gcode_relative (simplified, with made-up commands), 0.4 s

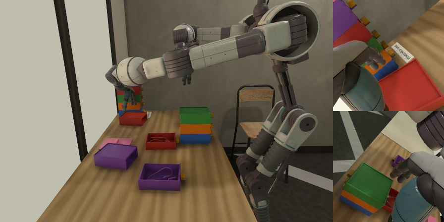R 469 -2 304, -2 -1 -100, -1 100 -1, 119, tips 21 -19 149, 30 135 151, 6 135 152. L 822 -127 115, 0 0 -100, 19 98 0, 119, tips 21 24 146, 30 -140 147, 5 -141 148. Base. Camera 537 1200 509, 4 -95 -31, -100 -3 -3

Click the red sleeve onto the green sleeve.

T2 G91 G1 X-14.6 Y-11.4 Z-46.7
